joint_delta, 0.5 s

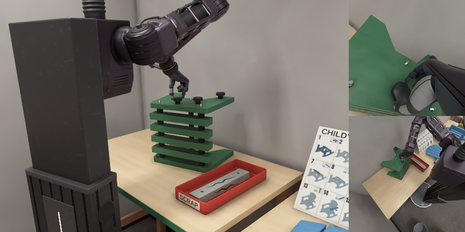R joints 116 20 -128 127 63 -72 131, 433 -51 1048, -6 3 -100, 94 -33 -7, 28, tips 13 11 105, 13 68 105, 5 36 63, -8 34 56, -18 33 50. Torso joints 762. Base. Camera -625 -671 1290, 83 50 -26, 51 -86 -4

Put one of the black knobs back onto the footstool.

R490498496498489499506498t500501500i500499500m500500500r500501500l501500500
